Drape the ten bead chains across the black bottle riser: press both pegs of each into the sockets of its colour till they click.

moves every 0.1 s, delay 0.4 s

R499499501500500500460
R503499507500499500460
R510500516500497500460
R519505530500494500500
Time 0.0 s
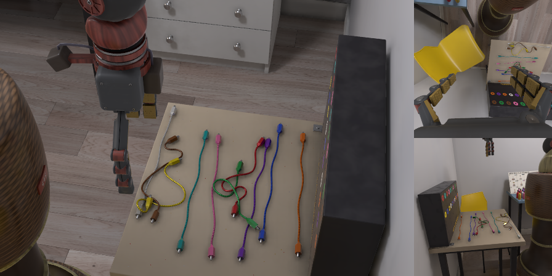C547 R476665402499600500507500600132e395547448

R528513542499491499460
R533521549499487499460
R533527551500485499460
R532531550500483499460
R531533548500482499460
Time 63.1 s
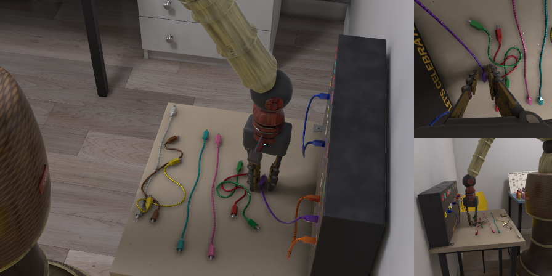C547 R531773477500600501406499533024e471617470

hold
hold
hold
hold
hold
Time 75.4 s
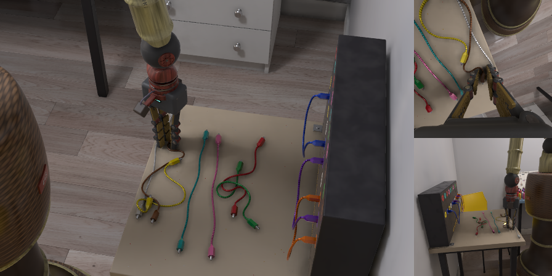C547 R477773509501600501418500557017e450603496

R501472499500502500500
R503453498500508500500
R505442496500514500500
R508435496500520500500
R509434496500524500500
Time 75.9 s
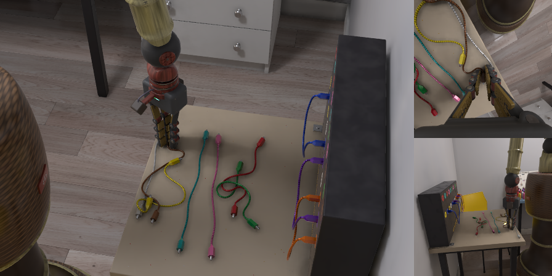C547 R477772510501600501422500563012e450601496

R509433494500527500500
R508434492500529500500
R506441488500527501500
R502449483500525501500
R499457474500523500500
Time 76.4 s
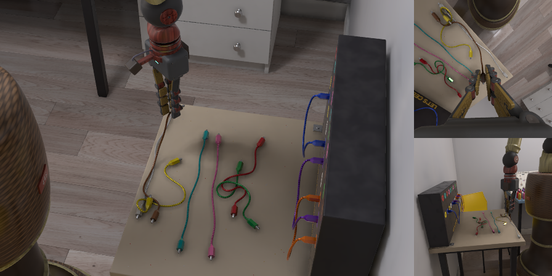C547 R481743508502600501442500582012e436579488

R496461464500523500500
R492466453500523501500
R490469444500521501500
R488474439499516500500
R488477441499510500500
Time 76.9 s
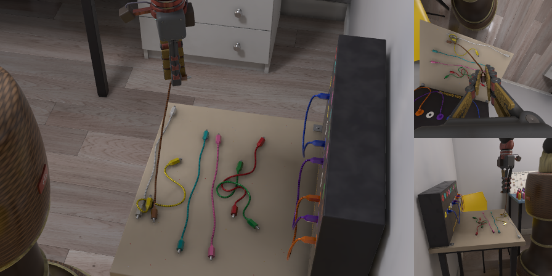C547 R484714501503600501486500599012e420563478

R492478451
R500477462498501501500
R516479470
R532482474
R542486474
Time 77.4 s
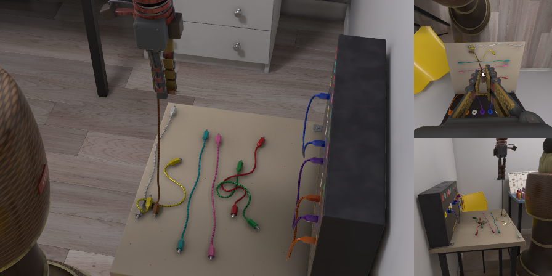C547 R479701476503600501516499599012e405554464

R544490473
R543493473
R542496474
R542499474
R543502474
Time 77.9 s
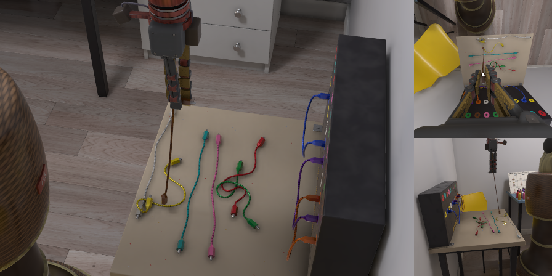C547 R490690458502600500518500598012e408554460

R544506475
R541509474
R528512473
R513511471
R495508469
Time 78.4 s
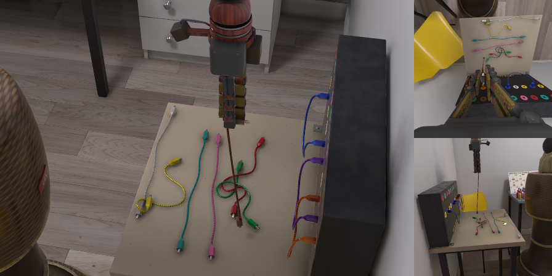C547 R513690444501600500518500598012e426561454

R482506467
R476505466
R476506466
R478512466
R482520468
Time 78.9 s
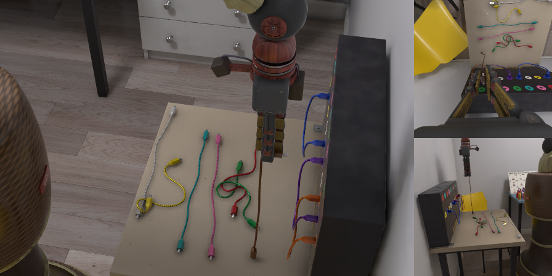C547 R526696430502600500518500598012e437568447

R500527484
R521528501
R540521512
R548511513
R544504508
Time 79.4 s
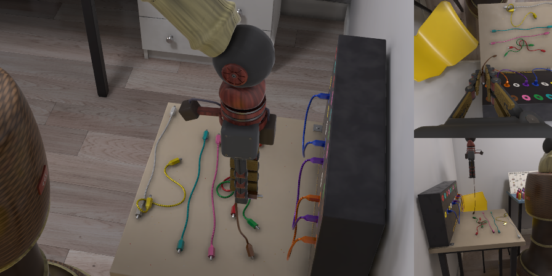C547 R515700414503600500518499598012e434568439

R534501501
R518498499
R505497499
R499497500
hold
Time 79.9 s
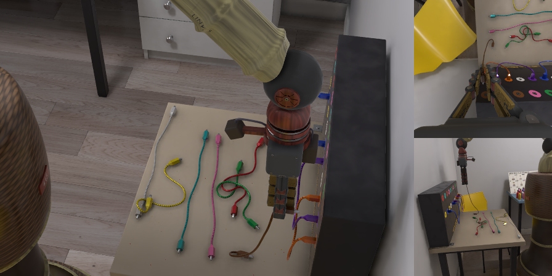C547 R534712415501600499518501598012e449581438

hold
hold
R499499501
R499499501
hold
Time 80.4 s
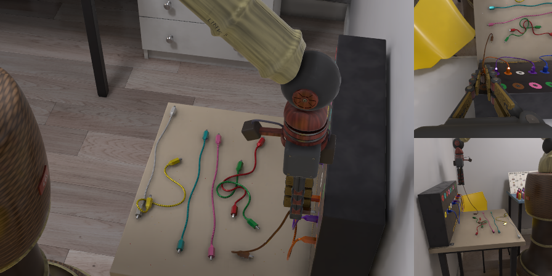C547 R538712414503600499518500598012e452584438

hold
R499498501
hold
hold
R501497500
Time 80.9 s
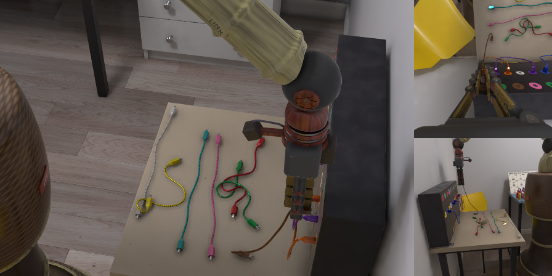C547 R539713415502600499518500598012e452584438

R504497500
R507498499
R507498499
R507498499
R508496498
R511496498
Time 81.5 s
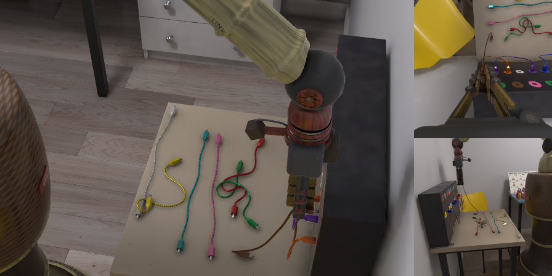C547 R540712415502600499518500598012e453584438

R512495498
hold
R505496499
R501497500
R498498501
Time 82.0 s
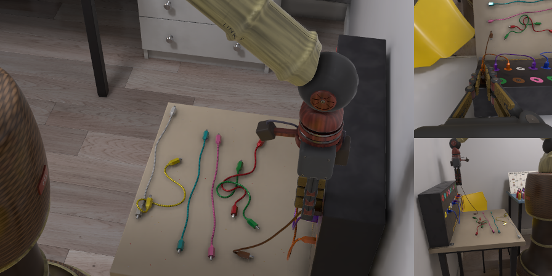C547 R543712414500600500518500598012e456587438

hold
hold
hold
R499497501500500499510
hold
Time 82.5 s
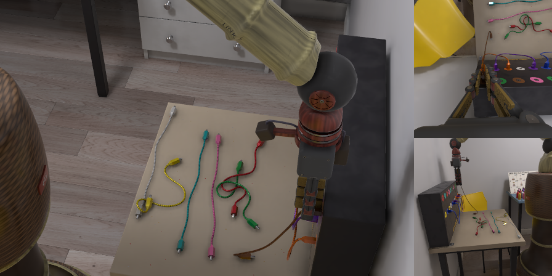C547 R543712414501600500518500598012e456587438

hold
hold
hold
hold
R494494501
